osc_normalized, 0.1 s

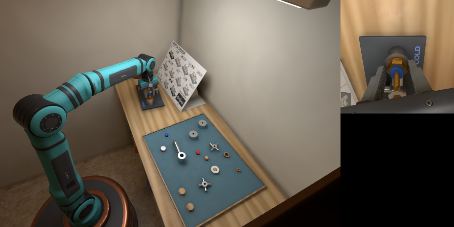R 699 162 87, 1 0 -100, -98 22 -1, 40. Camera 214 -563 825, 46 51 -73, 74 -67 0

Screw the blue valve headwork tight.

[0.004, 0.002, 0.000, -0.001, -0.002, 0.019, 0.71]
